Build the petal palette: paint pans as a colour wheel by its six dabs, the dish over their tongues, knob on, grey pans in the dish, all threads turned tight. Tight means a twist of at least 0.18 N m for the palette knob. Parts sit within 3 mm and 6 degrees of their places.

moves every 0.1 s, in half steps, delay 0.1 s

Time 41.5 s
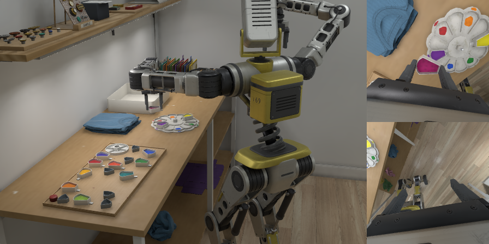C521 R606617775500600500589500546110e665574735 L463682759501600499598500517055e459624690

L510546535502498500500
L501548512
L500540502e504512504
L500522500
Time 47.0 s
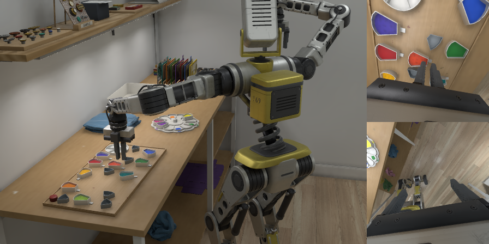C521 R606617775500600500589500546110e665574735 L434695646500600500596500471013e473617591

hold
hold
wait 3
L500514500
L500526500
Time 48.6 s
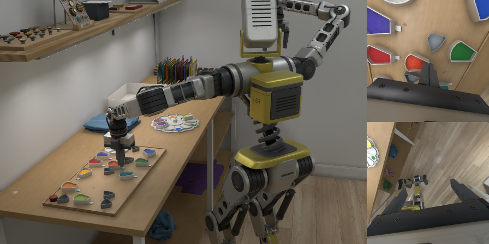C521 R606617775500600500589500546110e665574735 L434702646500600500596500471000e471618592

L500458502
L502440506498502500500
L505428514498504500500
L515426545500508500500
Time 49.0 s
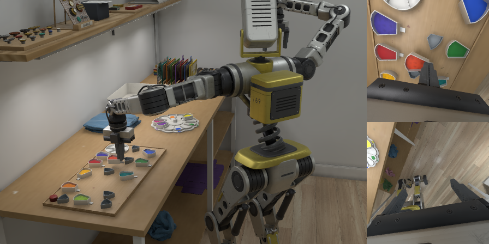C521 R606617775500600500589500546110e665574735 L434691647500600500595500470000e473616590

L525434578500510500500e468510526
L533460601500512500500e446514552
L536484611500512500500e437512566
L538498615500512500500
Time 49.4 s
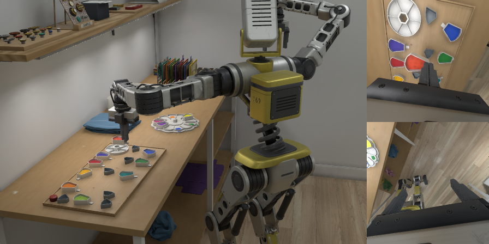C521 R606617775500600500589500546110e665574735 L440680665500600500593500462000e463619600

L538500617500514500500
L538502615500514500500
L538500615502514500500
L538500615502514498500
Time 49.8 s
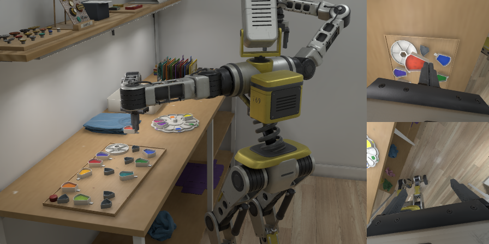C521 R606617775500600500589500546110e665574735 L448680691500600499588500453000e450621622

L538500615500514498500
L538500615500514500500
L538500617502516502500e491500620
L538500617502516500500e503500621
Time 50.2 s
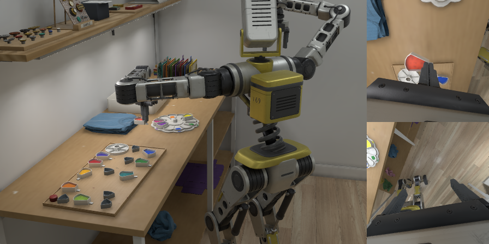C521 R606617775500600500589500546110e665574735 L455680713500600499584499445000e446623642

L538498615502514500500e514500619
L538500615500514500500e524506614
L538500615500514500500e534502613
L538500615502514500500
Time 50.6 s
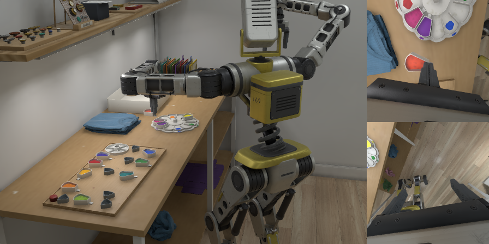C521 R606617775500600500589500546110e665574735 L464679742500600499576499435000e451624675

L538500617502514500500
L538504615502512500500
L536514611502512500500
L529532594502510502500
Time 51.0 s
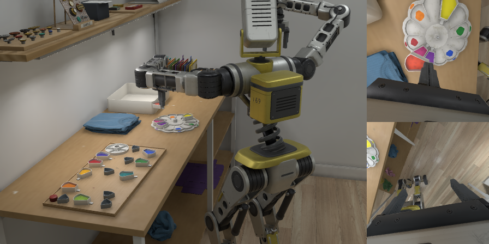C521 R606617775500600500589500546110e665574735 L473680767501600500569499428000e466624698

L521550570502508502500
L511552539
L503542514502502500500
L498524504502502500500
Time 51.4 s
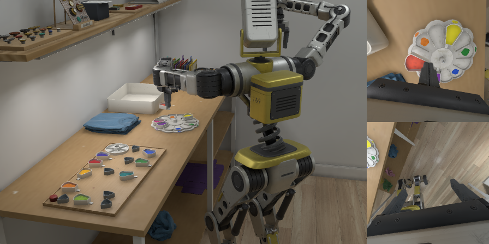C521 R606617775500600500589500546110e665574735 L477690780500600500566500425000e477629708

L498510500
hold
hold
L498500500
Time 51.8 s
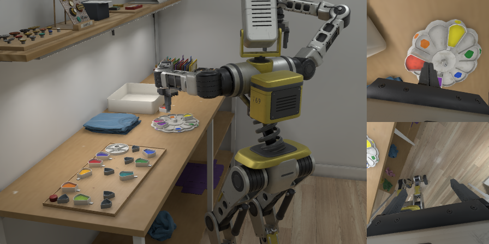C521 R606617775500600500589500546110e665574735 L477692780500600500565500424000e477630708

hold
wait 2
L500516500
L498530498
L500534498
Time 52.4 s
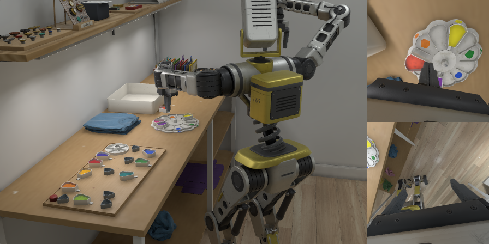C521 R606617775500600500589500546110e665574735 L477694780500600500565500424000e477632708

L500528500
L500522502
L500516502
L500514500
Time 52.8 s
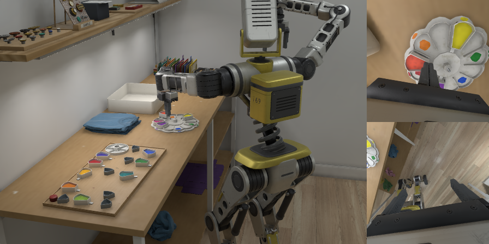C521 R606617775500600500589500546110e665574735 L476700780500600500565500424000e479634708

L500512500
hold
L498506502
hold
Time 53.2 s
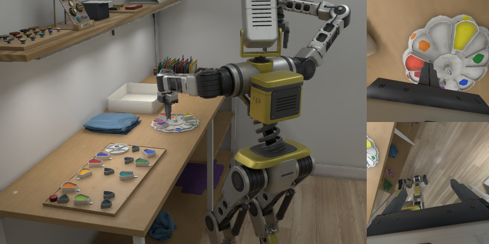C521 R606617775500600500589500546110e665574735 L477702780500600500565500424000e479635708

hold
L498500500500500500512
hold
hold
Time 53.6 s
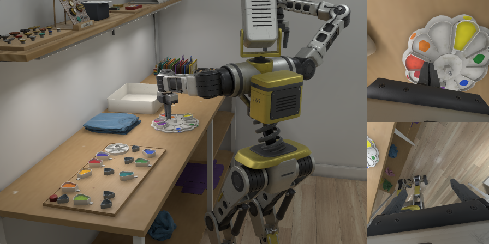C521 R606617775500600500589500546110e665574735 L476702780500600500565500424012e480635708

hold
L500496500
L500478500
L498454498500498500500e484470495
L489430481500494500500
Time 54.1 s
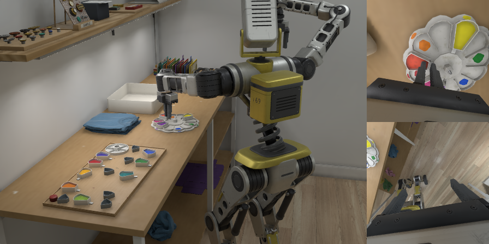C521 R606617775500600500589500546110e665574735 L476699780500600500565500424012e478632708

L477420458500492500540
L459438429500490500540
L447464404498488500535
L438484391498488500500
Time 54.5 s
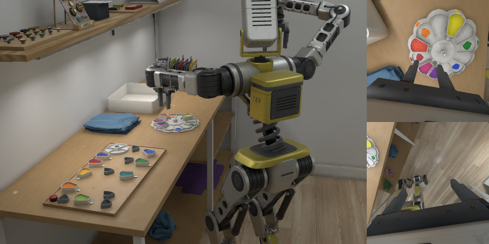C521 R606617775500600500589500546110e665574735 L470684768500600501570501429064e461626693

L436496387500488500500e431494393
L438502387500486498500e444494390
L438502387498486498500e456492387
L436502387498484500500
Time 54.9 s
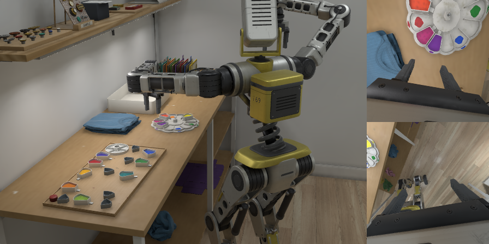C521 R606617775500600500589500546110e665574735 L456683744500600501577501436065e449625668

L438500389498484500500
L438502389498486500500
L438502389498486500500
L438500389500484500500
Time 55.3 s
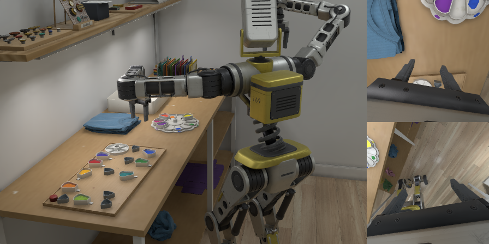C521 R606617775500600500589500546110e665574735 L443683719499600500584500445065e446624644

L438500389500484498500
L438500389500484500500
L436500391498486500500
L438500391498486500500
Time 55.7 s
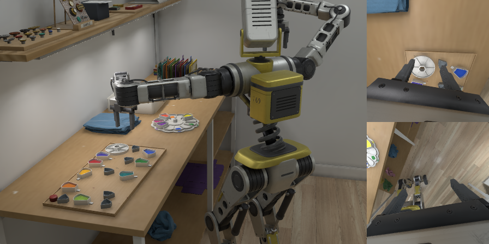C521 R606617775500600500589500546110e665574735 L429683695500600500590500456065e450622623

L438502391500486500500
L438512391500488500500
L439524393500488500500
L449538406500490500500
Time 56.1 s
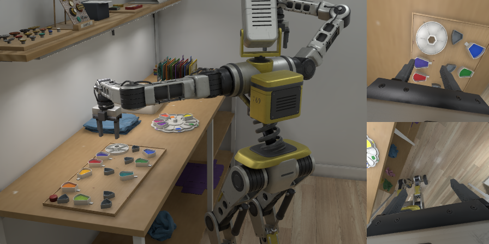C521 R606617775500600500589500546110e665574735 L416685671500600501594500465065e456619610

L457548423498492500500
L470546448498494502500
L482534469500496502500e500506496
L491518485e498506498
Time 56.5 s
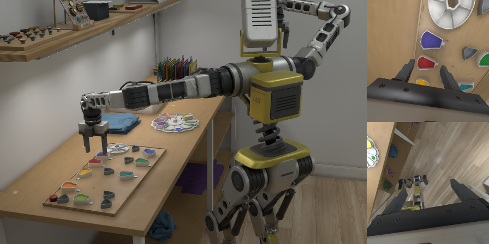C521 R606617775500600500589500546110e665574735 L407694656500600500595500470065e458619608

L496506496500498500500e500502500
Le498500502
hold
hold
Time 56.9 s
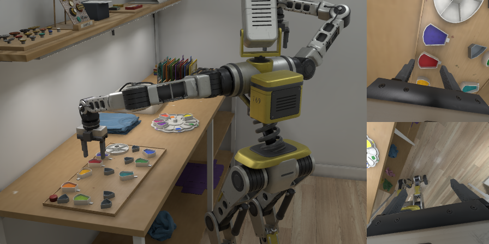C521 R606617775500600500589500546110e665574735 L407696654500600500596500471065e457619608

hold
hold
L502514502
L502528502
L500530500
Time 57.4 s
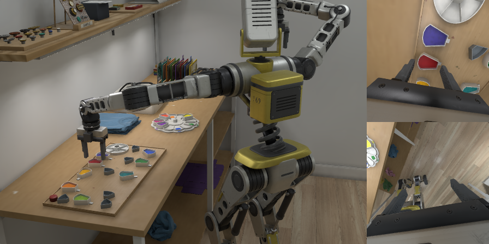C521 R606617775500600500589500546110e665574735 L407699655500600500596500471065e457620609

L500524500
L500516500
L500506500500500500486
hold
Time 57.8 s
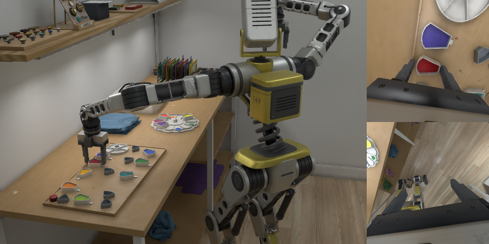C521 R606617775500600500589500546110e665574735 L407703655500600500596500471055e456620610

hold
hold
L500496500500500500495
L500480500
L500458500
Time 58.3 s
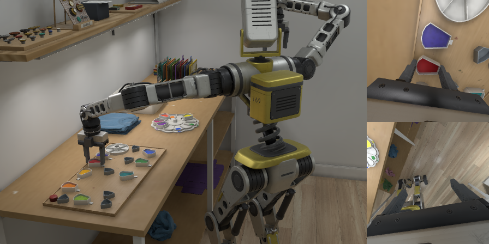C521 R606617775500600500589500546110e665574735 L407701655500600500596500471055e457620609

L504438506
L509424519
L523426546
L537436575500502500500
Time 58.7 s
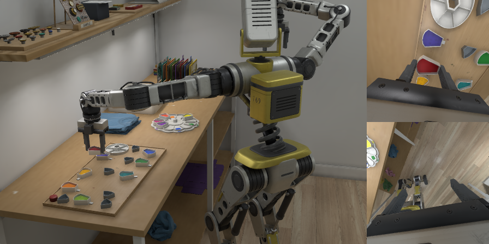C521 R606617775500600500589500546110e665574735 L409686660500600500596500471055e458619607

L547462596
L553484606
L554498610
L554500610500502500500
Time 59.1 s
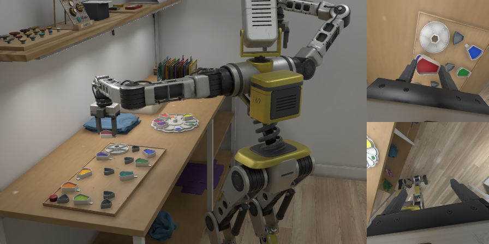C521 R606617775500600500589500546110e665574735 L420680682500600500596500471055e452621618

L554502610
L556500612e474506584
L554500610500502498500e479500591
L552498610e487504595
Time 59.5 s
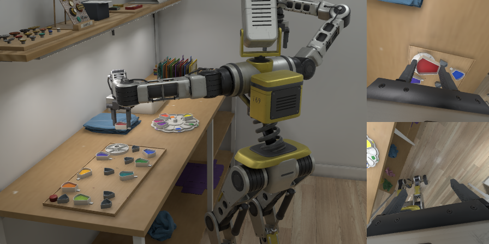C521 R606617775500600500589500546110e665574735 L432680707500600500595500469055e447622636

L554500610
L556502610
L554500610502502500500
L554500610
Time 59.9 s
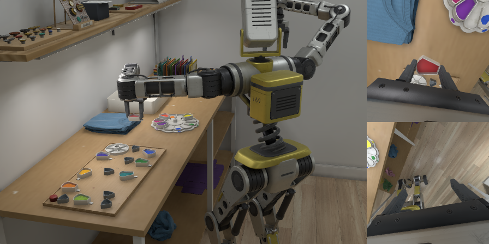C521 R606617775500600500589500546110e665574735 L444681731500600500595499468055e447624659

L554500610
L554500610500502500500e538496609
L554498610
L554500608502502502500
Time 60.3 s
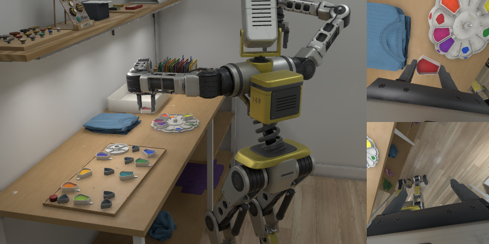C521 R606617775500600500589500546110e665574735 L456681755501600499595499468055e455624684

L553508604
L547516596
L531532566
L516546533
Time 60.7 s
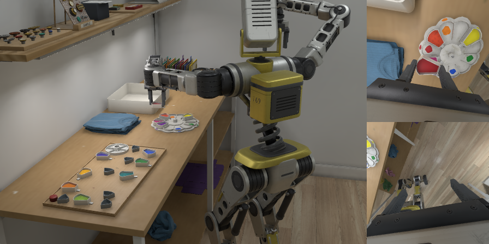C521 R606617775500600500589500546110e665574735 L466684775500600500594500467055e471626703

L503550510
L500540502
L500524500
hold
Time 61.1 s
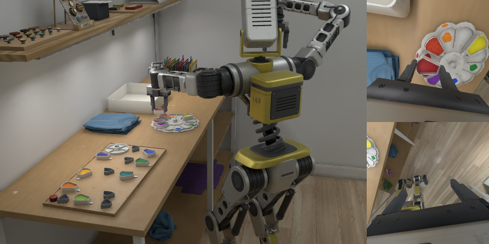C521 R606617775500600500589500546110e665574735 L466692776500600500594500467055e473630705

hold
hold
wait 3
L500516500
L500530500
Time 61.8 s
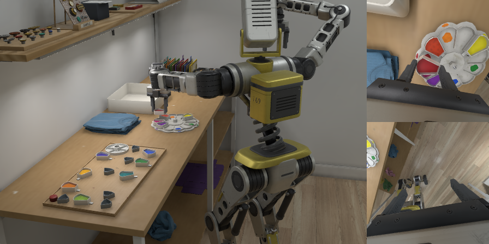C521 R606617775500600500589500546110e665574735 L466694776500600500594500467055e474631705

L502534500
L500528500
L500522500
L500516500
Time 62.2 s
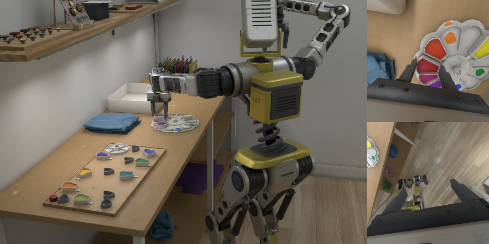C521 R606617775500600500589500546110e665574735 L466700776500600500594500467055e475635705

L500512500
L500510500
L498508500
hold
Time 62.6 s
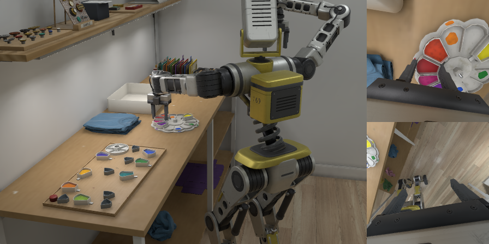C521 R606617775500600500589500546110e665574735 L466703776500600500594500467055e476636706

L498502500
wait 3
L498500500500500500510
L498500500500500500508
hold
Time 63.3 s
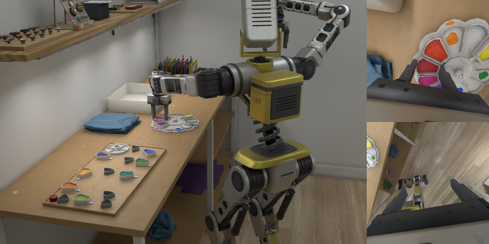C521 R606617775500600500589500546110e665574735 L466703776500600500594500467065e476636706

L502500500
L502490500
L500470500e490478497
L500454500
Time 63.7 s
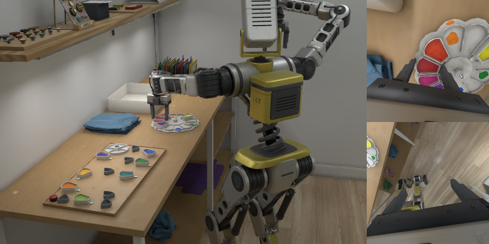C521 R606617775500600500589500546110e665574735 L466701776500600500594500467063e475634705

L502446500
L500444496500498500500
L495444490500496500500
L484452467500492500500
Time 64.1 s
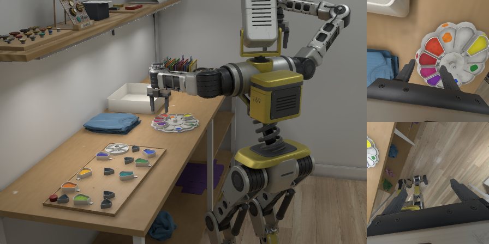C521 R606617775500600500589500546110e665574735 L466691776500600500595500467063e472629704

L469468432500486500500
L455484407502480500503
L449494394502476500500e425494392
L448500390500472500500e439492393
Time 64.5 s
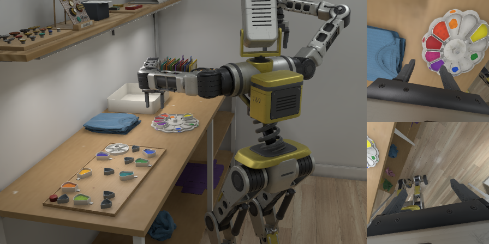C521 R606617775500600500589500546110e665574735 L459683760499600502598501479066e455626684

L448500390500470502500e452496390
L448502388500470502500e462496387
L448502388502470500500
L448500390502468500500
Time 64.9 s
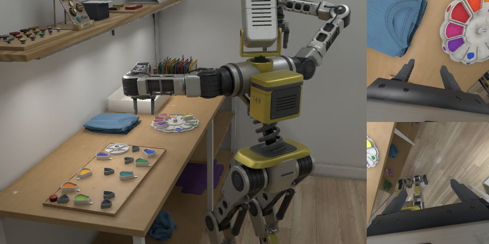C521 R606617775500600500589500546110e665574735 L447683736497600502600503502066e447625659

L450500392502466502500
L450502392502466502500
L448500390502468500500
L448500390502468500500
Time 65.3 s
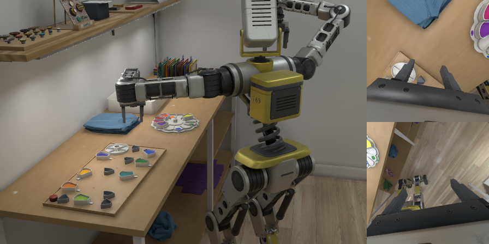C521 R606617775500600500589500546110e665574735 L436683711495600504596504527066e447624635

L448500392502466502500
L448500392502466502500
L448500390504466500500
L448500390504466500500
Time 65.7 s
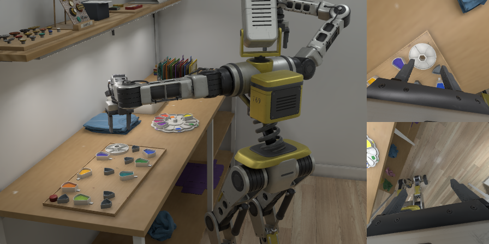C521 R606617775500600500589500546110e665574735 L425683687493600504586504551066e453620615

L448500390502468500500e537488432
L450500392502470500500e538494439
L450502392504470502500
L448508392504472502500
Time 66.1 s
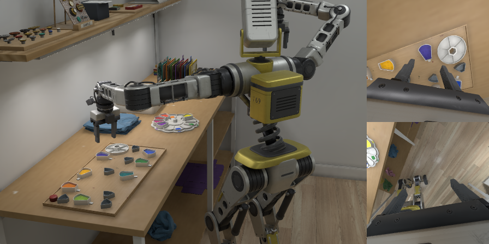C521 R606617775500600500589500546110e665574735 L414683663492599505571502570066e462618601

L450520392504474500500
L455534403502476500500
L462546419502480502500
L470546440502484502500
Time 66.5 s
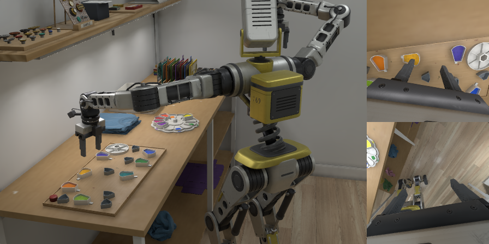C521 R606617775500600500589500546110e665574735 L405687643490599506558500581066e466617597

L481536461502490500500
L489524479500494500500
hold
L500502498
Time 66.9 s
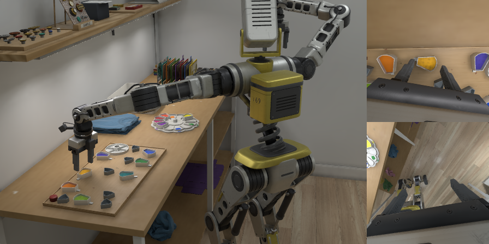C521 R606617775500600500589500546110e665574735 L400696633489599507551500586066e466617597

L500500500
hold
hold
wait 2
L502514500e498510500
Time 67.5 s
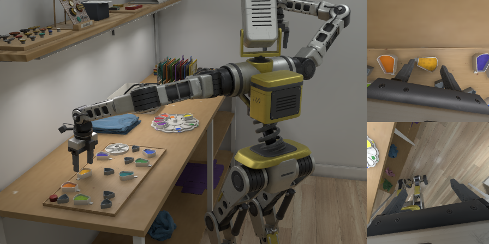C521 R606617775500600500589500546110e665574735 L400696633489599506551500586066e466617597

L502528500
L500530500
L500524500
L500514500
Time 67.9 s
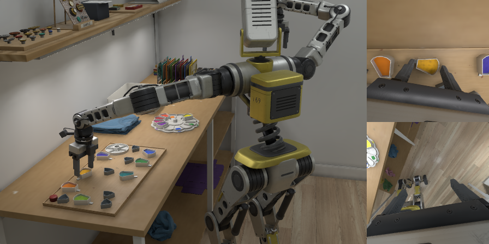C521 R606617775500600500589500546110e665574735 L400701633489599506550500586066e465619598

L500504500500500500485
L500500500
hold
hold
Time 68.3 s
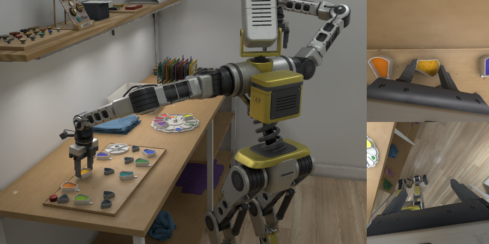C521 R606617775500600500589500546110e665574735 L400702633489599506551500586055e464619599

L500498500
L500480500500500500495
L502458500
L504438506
L509428515500498500500
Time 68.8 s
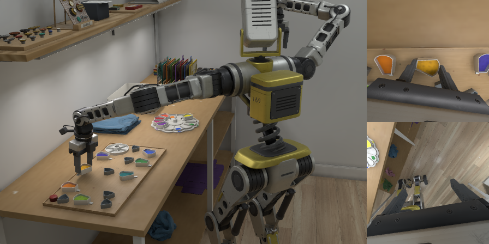C521 R606617775500600500589500546110e665574735 L400694634489599506551500586055e466618596

L525426542
L541434569500498500500
L554460590500496500500
L561486601e485506515
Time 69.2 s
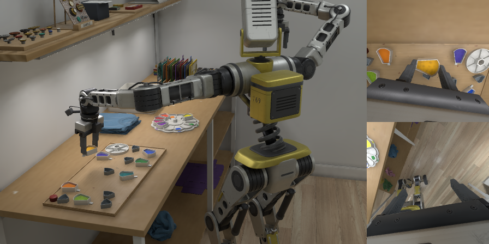C521 R606617775500600500589500546110e665574735 L407681644488599506549500587055e468616595

L563498605500498498500e474510528
L563500605500496498500e467508538
L563500605500496500500e465510544
L563500605502496500500
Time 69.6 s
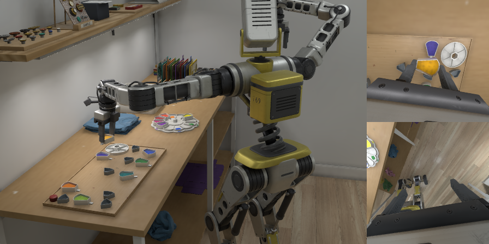C521 R606617775500600500589500546110e665574735 L422680670488599505546501589055e461618603

L563500605
L563500605500496498500
L561500605500496500500
L563500605502496500500
